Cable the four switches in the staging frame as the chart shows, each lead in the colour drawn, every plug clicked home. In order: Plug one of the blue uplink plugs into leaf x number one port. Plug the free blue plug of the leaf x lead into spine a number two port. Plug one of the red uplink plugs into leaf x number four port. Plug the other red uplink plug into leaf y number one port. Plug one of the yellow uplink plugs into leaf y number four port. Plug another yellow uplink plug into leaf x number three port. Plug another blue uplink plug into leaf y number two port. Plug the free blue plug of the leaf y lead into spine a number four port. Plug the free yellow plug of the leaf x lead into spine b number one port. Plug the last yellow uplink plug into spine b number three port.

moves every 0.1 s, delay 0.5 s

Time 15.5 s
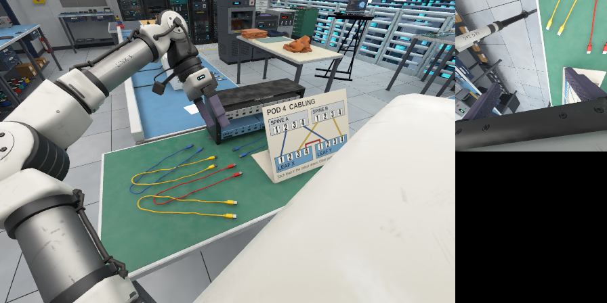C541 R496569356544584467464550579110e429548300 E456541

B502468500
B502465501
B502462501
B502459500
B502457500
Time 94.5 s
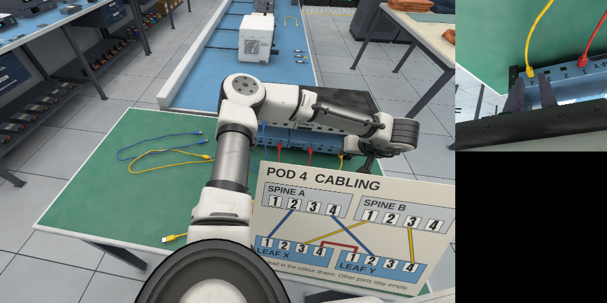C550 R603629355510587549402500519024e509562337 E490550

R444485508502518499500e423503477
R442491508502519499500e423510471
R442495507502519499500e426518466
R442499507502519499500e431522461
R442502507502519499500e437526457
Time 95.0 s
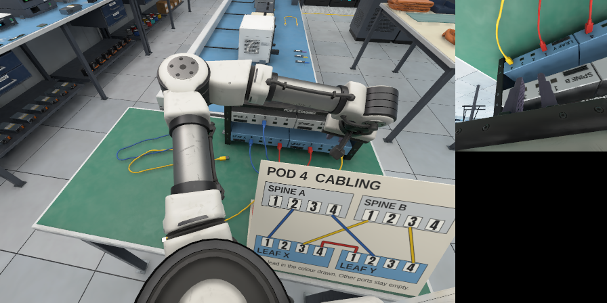C550 R582607354521586547409500541024e482551333 E490550

R442502507501519499500e442530454
R441502507501519498500e451533453
R441504507501520498500e460535455
R442506506501520499500e467536458
R443510506501519499500e476536463
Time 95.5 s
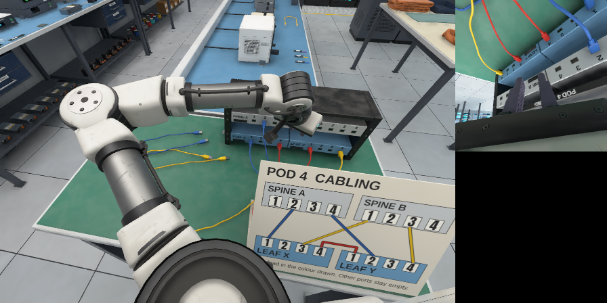C550 R556604357536584541425500566024e445557318 E490550

R444515506501518499500e481536466
R446523505501518499500e488535472
R450530504501517499500e493533478
R457539504500515499500e496532482
R464545504500512499500e500531487
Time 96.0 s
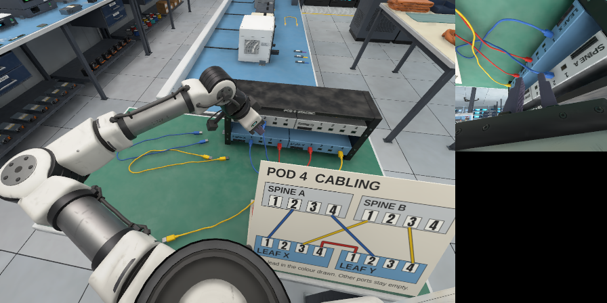C550 R524606361552581527453500588024e422574296 E490550

R479548503500508499500e503529492
R492546502501505500500e504524495
R500531500
hold
R500501500
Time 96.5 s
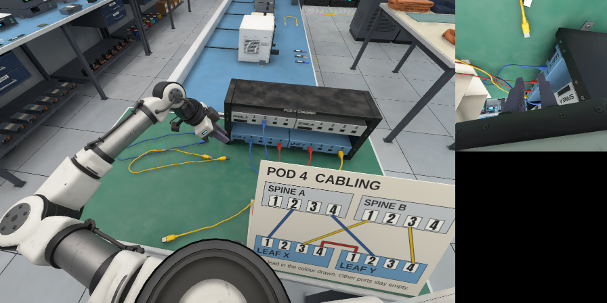C550 R499620364560579512480500598024e416591282 E490550

hold
hold
R503512501
R505524501
R505530501499501500500
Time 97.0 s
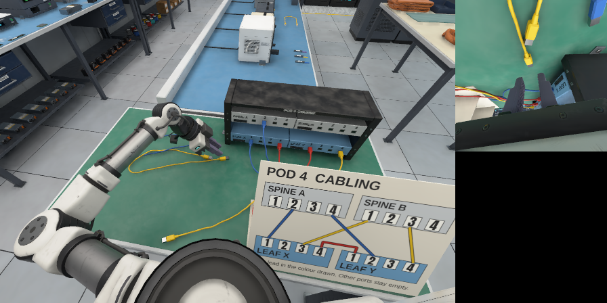C550 R496635364561579509486500599024e417601280 E490550

R503525500
R501518500e502507499
R500512500e500502498
hold
R500502500
hold
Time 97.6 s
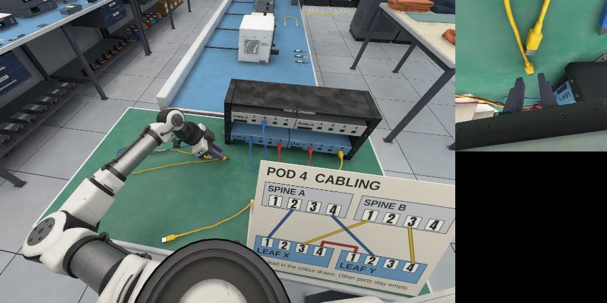C550 R497641364561579509486500599024e419605280 E490550

R500502500500500500476
hold
hold
R500502500500500501500
hold
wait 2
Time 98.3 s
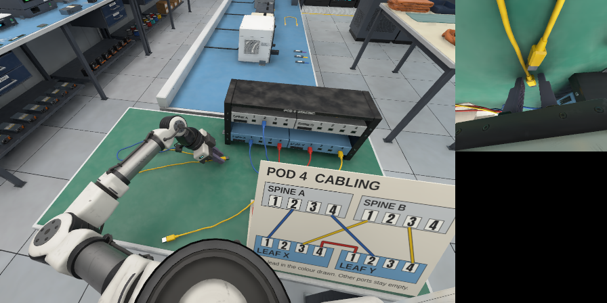C550 R497647365561578508487500599024e419607280 E490550

hold
R502486495500499502500
R504470488499499505500
R508458477499498509500e489464500
R514459467498497512500
R523464463498496511500
R531469463498496509500
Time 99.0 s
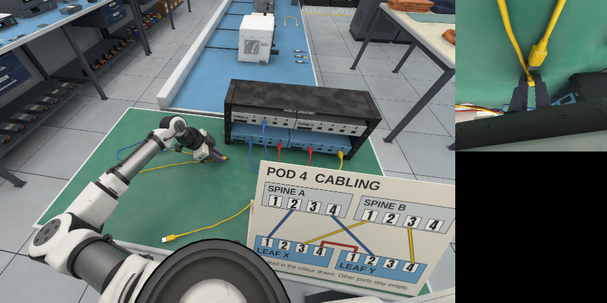C550 R497647365561579508487500599013e419607280 E490550

R539474466498494505500e502470514
R545478469499491503500
R551483477499485502500
R555488486499479501500
R557494497499471500500e534468554
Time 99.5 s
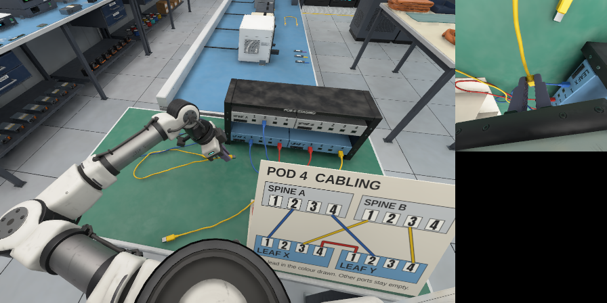C550 R503630353548587509482499598013e415591280 E490550

R557498504500466499500
R550503513500462499500
R539509520501460498500
R523516529502458498500
R508522534504460497500e537503528
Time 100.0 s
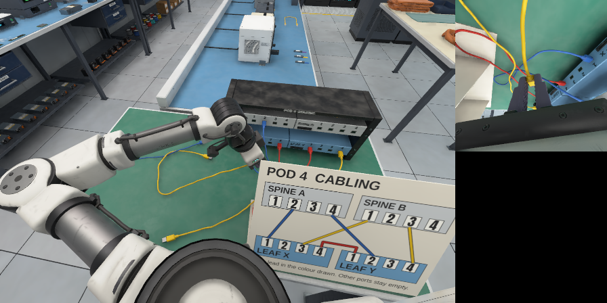C550 R525621339539591516462500592013e420577293 E490550

R495526537508467497500e520510516
R487528537512476497500e508515507
R481528533514486496500e494519497
R480525528514494497500
R486516516510499498500
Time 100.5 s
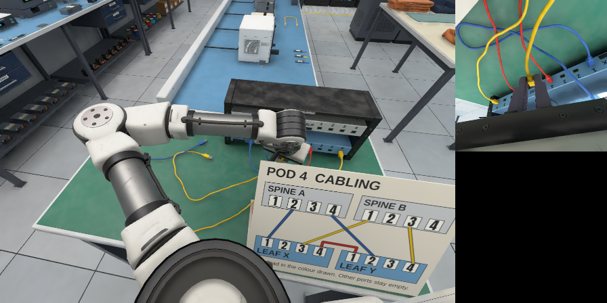C550 R547623346522590538414500551013e443568319 E490550

R493507506
hold
hold
hold
hold
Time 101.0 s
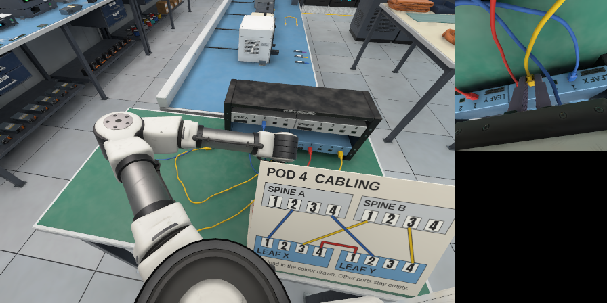C550 R542636363511580560401500517013e447575322 E490550

hold
R499501501
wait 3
R501500505
R502500510
R503500512
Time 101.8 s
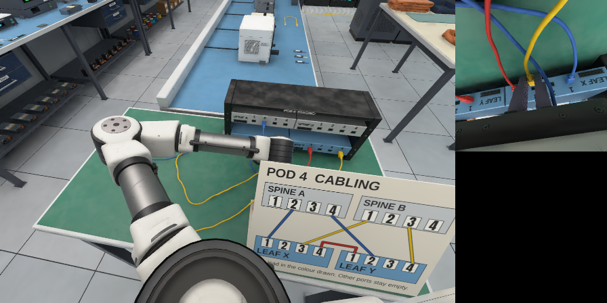C550 R540638365511577563402500517013e445576321 E490550

R503500511500501500500
R502499510
R501499509
hold
R499500504
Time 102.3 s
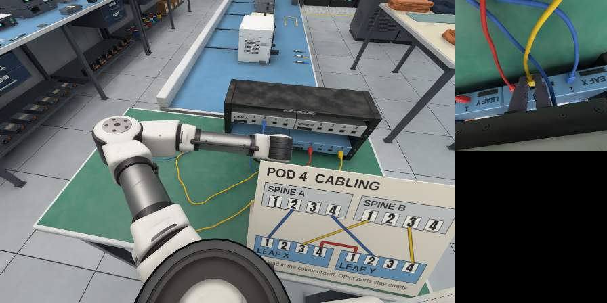C550 R541638367511577563402500517013e445577321 E490550

hold
R499500503
hold
R499500505e502496501
R499500508
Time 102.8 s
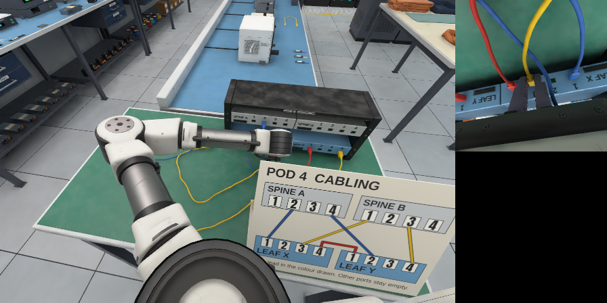C550 R542638371512578562402500519013e446577322 E490550

R500500511
R500500512
R500500513
hold
R499501506
R498501502
R498501500
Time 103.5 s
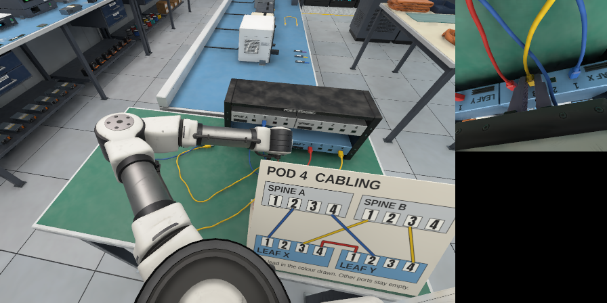C550 R542637372512578562402500519013e447576322 E490550

hold
R498500500
hold
hold
R498500499
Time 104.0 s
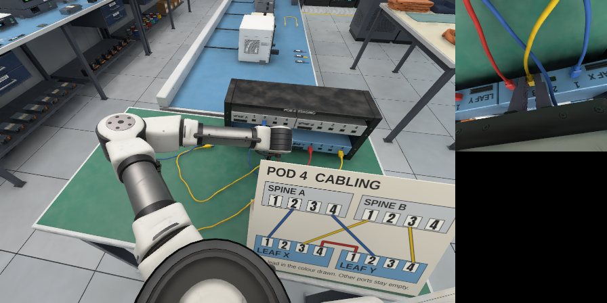C550 R542637373512578562402500518013e447576323 E490550

hold
R497500498
hold
hold
R498500500
R498500501500499501511
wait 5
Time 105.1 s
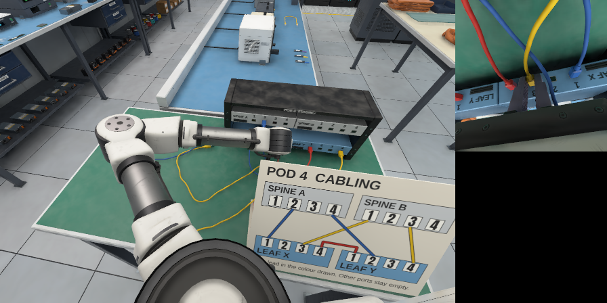C550 R542637373512577563402500519013e447576322 E490550

hold
hold
hold
hold
hold
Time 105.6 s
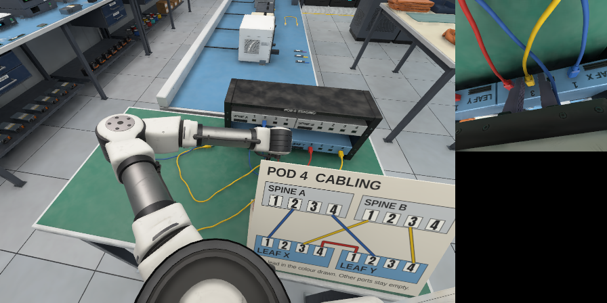C550 R542637373511577563402500518024e447576322 E490550

R501500500
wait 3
R500491486498500500500e498491499
R501481473495500500500e498484498
R510470465488500502500e508476504
R518463467483500503500e518474510
R515453477485502503500e515471506
R501447490491503502500e501472496
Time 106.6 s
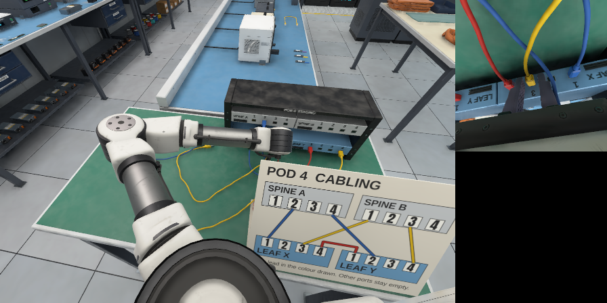C550 R542637373511577563402500518024e447576322 E490550

R479453503496506501500
R461464511498510500500
R449479516499513500500
R445489517499515500500e454511458
R444496517499515501500
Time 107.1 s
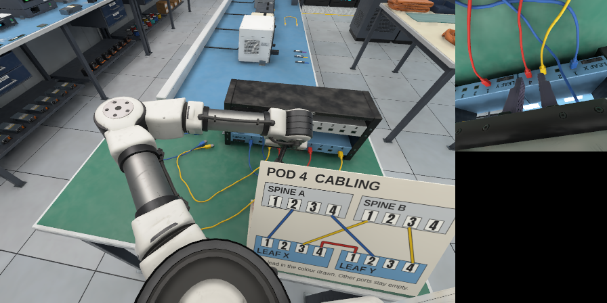C550 R546623359509587548402500519024e451566324 E490550

R443499517500515501500
R443503517500515500500
R443507517500515500500e475522465
R444511516499514501500e481519470
R445516516500514501500e485520474
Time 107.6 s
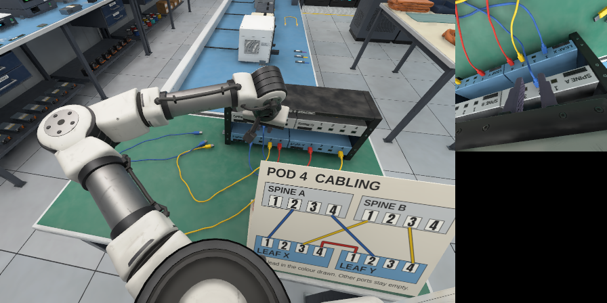C550 R528607364516589542407500536024e434564309 E490550

R448523515500514501500
R450529514500513501500
R454535513499512501500
R460539512500511501500e498523491
R474544511500508501500e501522496
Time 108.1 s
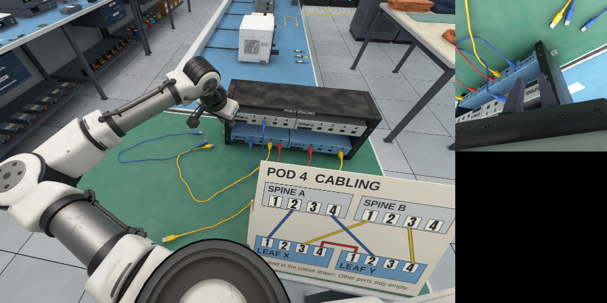C550 R500609372526590536419500558024e419574291 E490550

R488543509500504501500e503521500
R498529505e503514502
R500512502e501506500
Re500499500
hold
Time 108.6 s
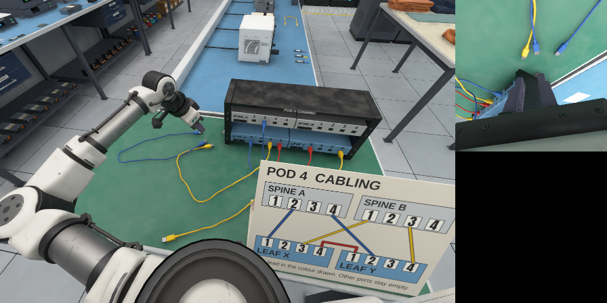C550 R477623379533590529433500575024e416586283 E490550

hold
R511511510500499500500
R520521519500498500500
R523528520500498500500
R514525514
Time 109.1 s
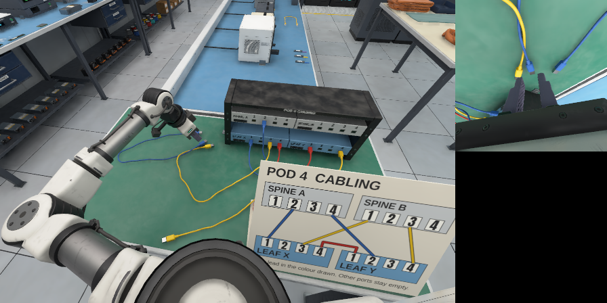C550 R473635382533590528436500577024e417592283 E490550

R505519505e504507504
R498513498
R492507493
R490503491
R487501489
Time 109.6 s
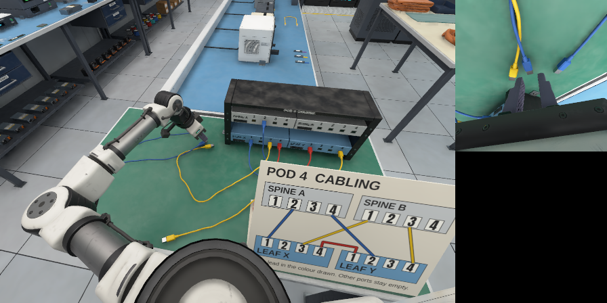C550 R479642387533590528435500576024e420595289 E490550

R488501490
R491501493
hold
hold
hold
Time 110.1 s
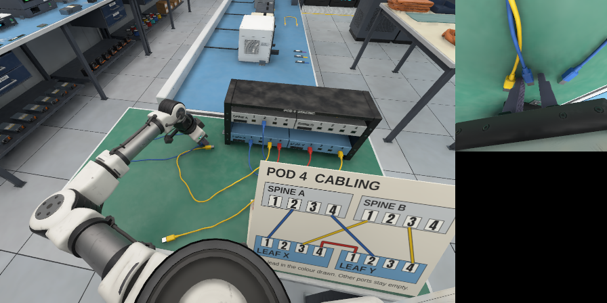C550 R479648387532590529434500575024e420598288 E490550

hold
R498501498
R496502497500500500476
hold
hold
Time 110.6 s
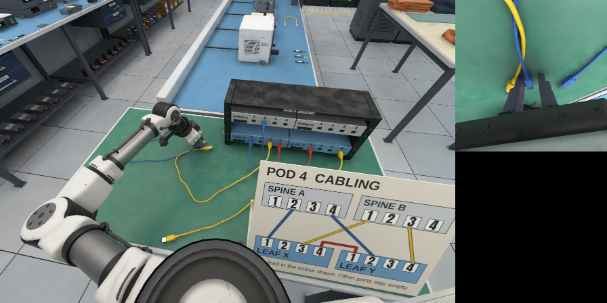C550 R476648384533590529434500575024e419599285 E490550

hold
hold
hold
hold
hold
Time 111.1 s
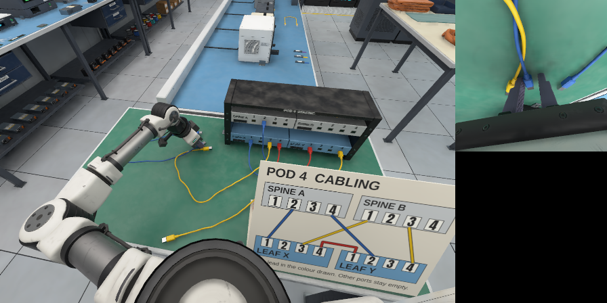C550 R475648383533590529434500575024e418599284 E490550

R503486495
R509470488500501500500e494483496
R519460477500504500500e492479493
R527462468500505500500e492482490
R535469463500506499500e494487491
R540474463500505499500
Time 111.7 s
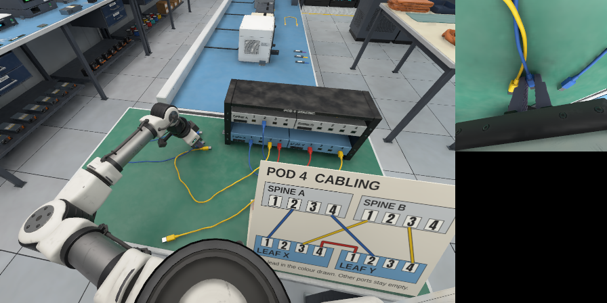C550 R475648383533590529434500575013e418599284 E490550

R545478464499505500500
R547480465499504500500
R549483466499504500500e504487514
R549484466499504500500e506486517
R552486469e510486525
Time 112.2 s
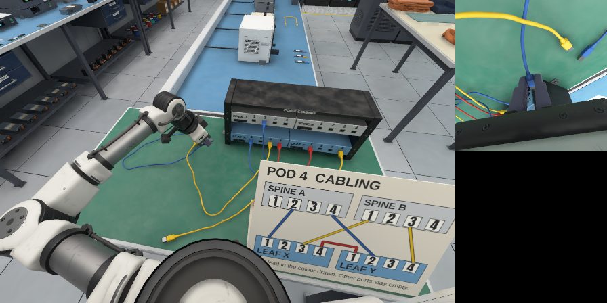C550 R486630369534590527439499579013e415591280 E490550

R554488474e514487532
R556493479500499500500e522488541
R558494484500498500500e529485547
R560498490500496500500e537485552
R560500495500494500500e545487553
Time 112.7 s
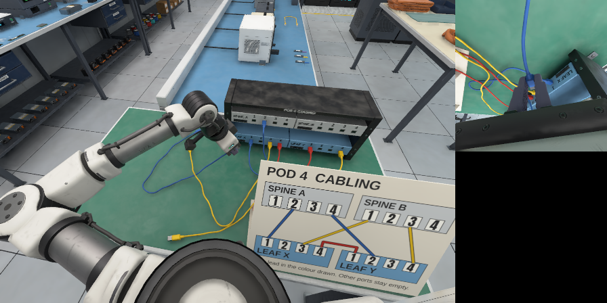C550 R507622353535590524444500583013e416585284 E490550

R560504498500492499500e549491550
R560505500500489499500e555491548
R559508503501484499500e560492544
R558511506501479499500e568495541
R555515511502471498500e573500535
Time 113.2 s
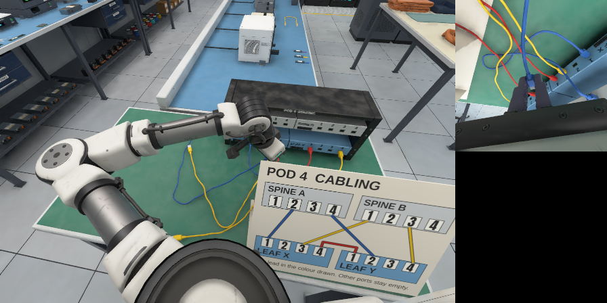C550 R538619343534591525441499581013e428578305 E490550

R551518515502466498500e577501529
R543523519503466499500
R534526523503471499500
R522530526502480499500
R511529526501489499500e519514502
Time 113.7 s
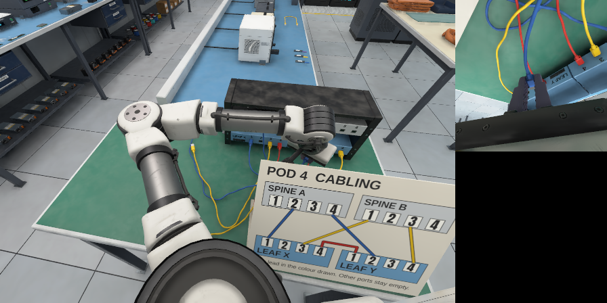C550 R567623344527590533422500563013e458574328 E490550

R503519518500496500500
hold
R499501501
hold
hold
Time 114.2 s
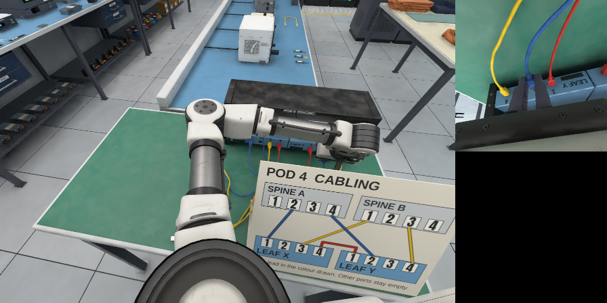C550 R585635355509589546402500520013e489578338 E490550

hold
hold
hold
R501499505500499500500
R502499509
R503499511
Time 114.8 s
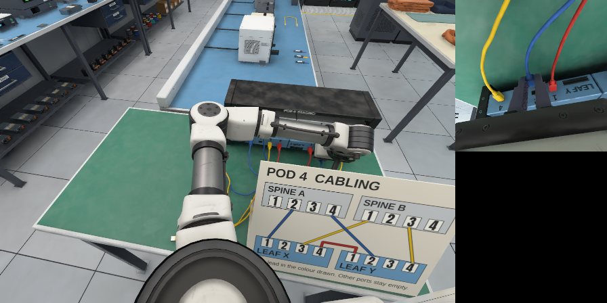C550 R586639358509589546402500519013e491580338 E490550

R502500510
R502500509
R501500508
R501500505
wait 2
R500500506
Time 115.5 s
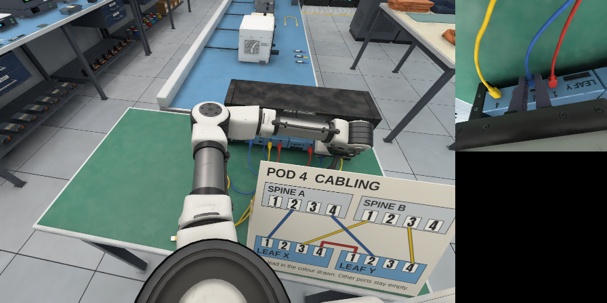C550 R587638361508589546402500518013e491580338 E490550

R500500509
R500500512
R500500512
R500500511
hold
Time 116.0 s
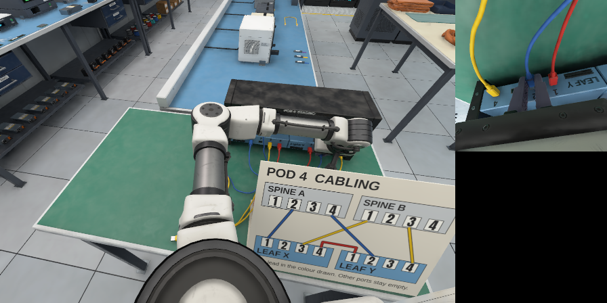C550 R587638363508589545402500518013e492580338 E490550

R498500502
R498500499
R498500498
hold
hold
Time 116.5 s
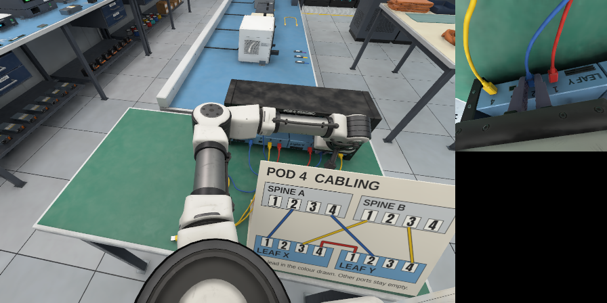C550 R588638366508589544402500518013e492581338 E490550

R498500500e499496500
R498500500500500500511
hold
hold
R498500500499499501500
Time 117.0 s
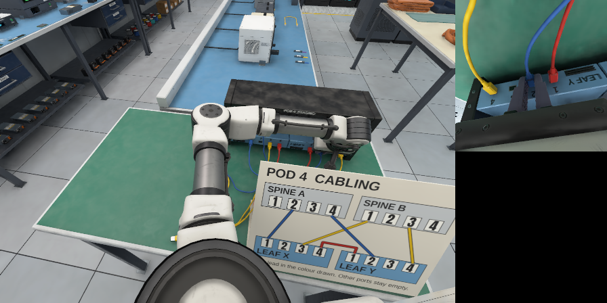C550 R588638365509588546402500518013e492581338 E490550

hold
hold
R500500500
hold
hold
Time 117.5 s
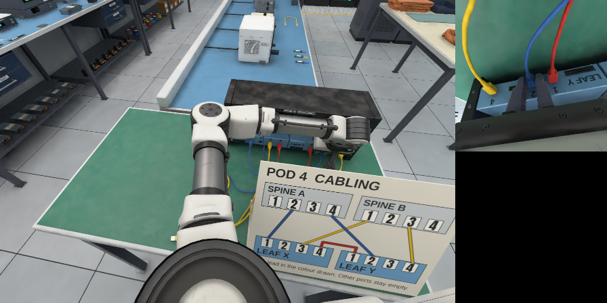C550 R587638365509588546402501519017e491580338 E490550

R498485491
R496469481
R489457476e488477499
R479456478500499500500e481475497
R464464488e466479494
R451474496500498500503e453488490
R443480503e444491485
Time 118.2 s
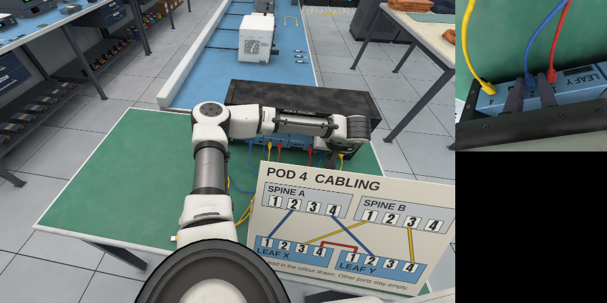C550 R587637364508589545402500518024e491580338 E490550

R441482503499498500500e444493481
R441482504499497500500e445494478
R441482504499497501504e448496475
R441482504500498501500e449498471
R441483505500498500500e451499467
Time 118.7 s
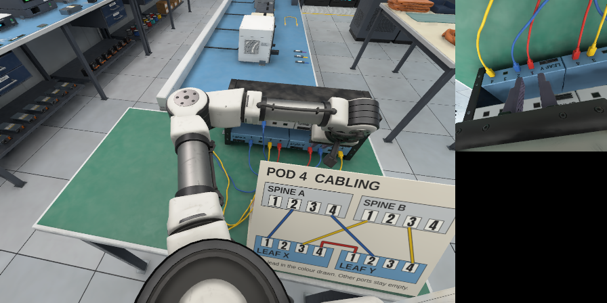C550 R574618356508588546401500517024e478570336 E490550

R441485506500497500500e452500464
R441487507499497500500e456501462
R441489509499496501500
R441492512499496501503
R441497516500495500500
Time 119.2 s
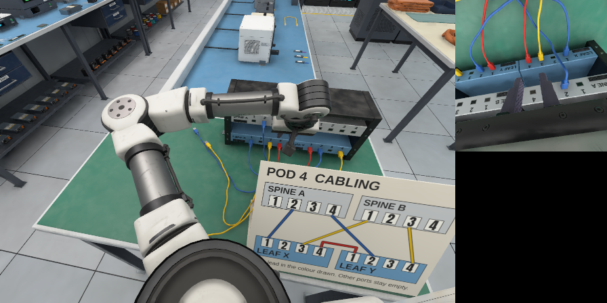C550 R544609358506589546401500513028e451567324 E490550

R442502520500495500500e474511466
R445508524500494500500e480510472
R448514527499494501500e486510479
R454522531499493501500e492514488
R459528535499493500500e496514495
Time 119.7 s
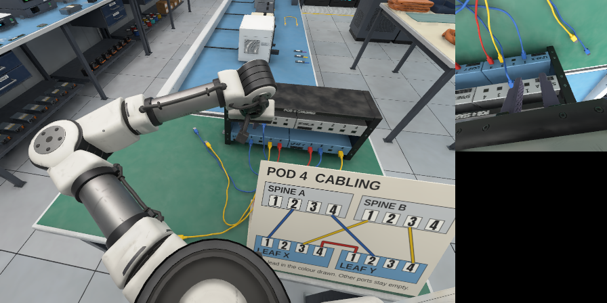C550 R515603362503589545400500508028e430569306 E490550

R463532537500492500500
R465533537500492500500
R468535536500492501500
R471536535500493501500
R479540529500495500500e507516509
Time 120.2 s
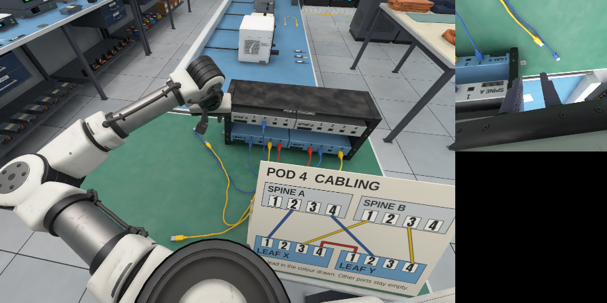C550 R491607373500590545400500499031e420575293 E490550

R487540520
R495527510
R500511504
hold
R501500500
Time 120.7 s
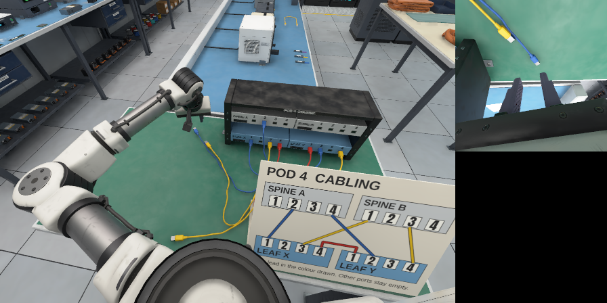C550 R472624393493590543401500485031e422584295 E490550

hold
R501507503
R501518508500502500500
R501527510500503500500
R500527508e504511503
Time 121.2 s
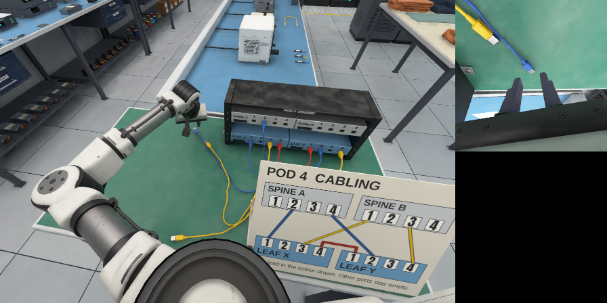C550 R468635399493590543401500483031e423589297 E490550

R501522504500501500500
R501515502
R501509500
R500505500
R500502500500500500469
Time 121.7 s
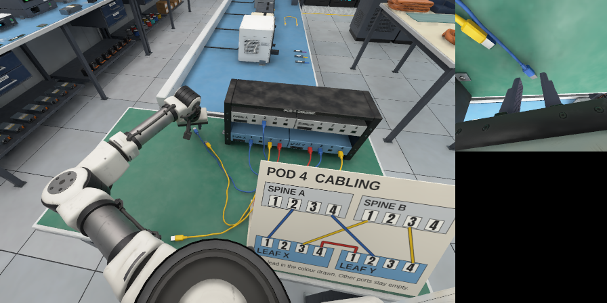C550 R469643401494590543401500486031e425592298 E490550

hold
hold
hold
hold
hold
hold
